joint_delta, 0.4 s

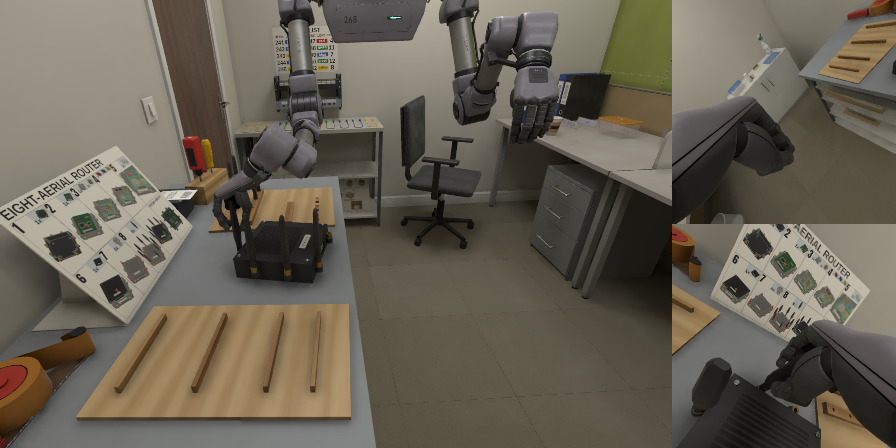R joints 18 -5 68 -44 -91 99, 490 -348 980, 1 -6 -100, -10 -99 6, 22, tips 15 29 124, 22 65 125, 5 66 125, -11 40 63, -27 38 57. L joints 8 12 127 19 -97 -3, 468 281 1167, 1 0 -100, -97 25 -1, 0, tips 14 -39 124, 21 -48 125, 5 -49 125, -11 -51 122, -29 -52 109. Torso joints 676. Base. Camera 1220 -70 1366, -88 -4 -47, -3 100 -3

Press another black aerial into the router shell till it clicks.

R503496579493440443499t500499500i500500500m500500500r500500503l500500502 Lt501497499i500497500m500501499r499499500l500500500 B500500500
